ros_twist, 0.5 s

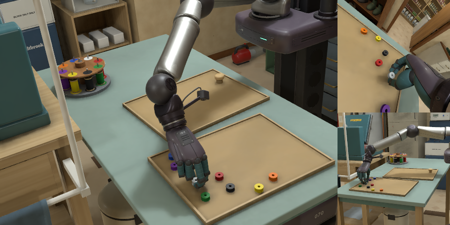R 641 414 805, 0 0 -100, 3 100 0, 19, tips 15 30 125, 24 64 126, 6 65 125, -10 40 66, -21 39 60. Base. Camera 1058 1156 1501, -38 -77 -51, -87 49 -10

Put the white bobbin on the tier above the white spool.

twist: {linear: {x: 0.000, y: 0.000, z: -0.001}, angular: {x: 0.00, y: 0.00, z: 0.00}}
gripper: {position: 0.000}
thumb: {thumb_x: 0.002, thumb_y: 0.027, thumb_z: -0.008}
index: {index_x: -0.001, index_y: -0.013, index_z: -0.004}
middle: {middle_x: 0.000, middle_y: -0.012, middle_z: -0.004}
ring: {ring_x: 0.000, ring_y: 0.000, ring_z: -0.005}
little: {little_x: 0.001, little_y: 0.000, little_z: -0.006}
cmd_vel: {linear: {x: 0.000, y: 0.000}, angular: {z: 0.000}}
